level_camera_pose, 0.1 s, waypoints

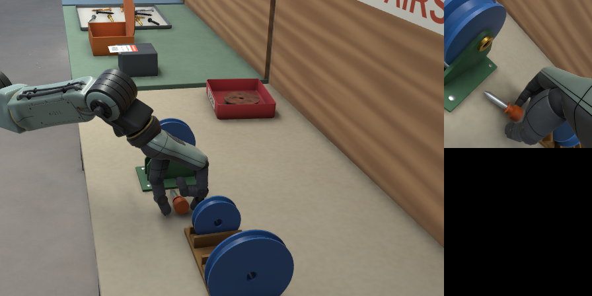R -55 568 922, 4 99 -12, 95 0 32, 22, tips 20 26 149, 20 83 150, 8 52 89, -14 48 80. Base. Camera 589, 2 43 90, 100 -4 0
R486642481504599488595500532022t500500500i500500500m500500500r500500500 B500500500

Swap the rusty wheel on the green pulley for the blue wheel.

R486642481504599488595500532014t500506500i500495500m499500500 B500500499
